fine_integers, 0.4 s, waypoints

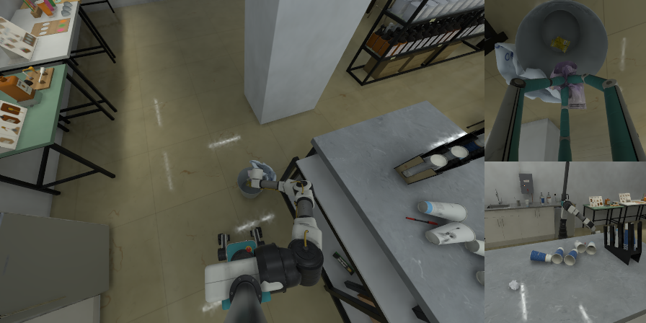R 642 -180 432, 30 1 -95, 58 79 19, 6, tips 0 -8 198, 9 5 199, -10 4 198. Base. Head -9 63. Camera 142 -17 1765, 44 -6 -89, -15 -99 0
64241,-17976,43229,9274,26985,1599,611,0,-764,19770,863,520,19857,-967,446,19813,0,0,0,-1515,11005

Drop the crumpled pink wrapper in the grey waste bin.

64749,-17742,37089,9165,26591,1798,0,0,-715,19720,364,170,19557,-468,295,19612,-2,13,0,-1517,10984
